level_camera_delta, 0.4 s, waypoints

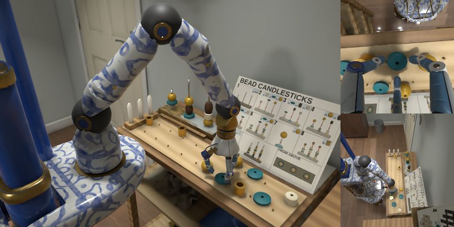R 158 640 760, 0 100 0, -14 0 99, 61, tips 0 -38 146, 33 19 146, -33 19 146. Base. Camera 688, -2 47 88, 100 4 0

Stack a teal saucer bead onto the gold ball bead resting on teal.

R500521500500500500496t500501500i499499500m502499500 B500500500
